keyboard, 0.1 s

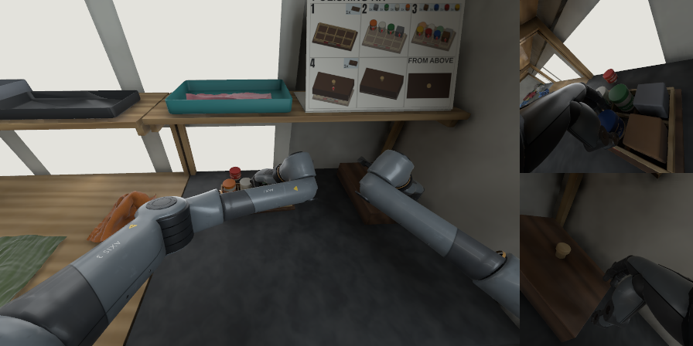R 432 462 437, 11 99 4, 94 -12 31, 62, tips 16 7 124, 27 86 125, 6 86 124, -13 40 67. L 21 499 524, -8 99 7, 79 10 -61, 43, tips 17 -17 124, 26 -75 125, 6 -77 124, -13 -42 57. Base. Head 3 38. Camera 565, 0 62 79, 100 0 0

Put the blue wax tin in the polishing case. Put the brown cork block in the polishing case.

L> f2 w1 x15
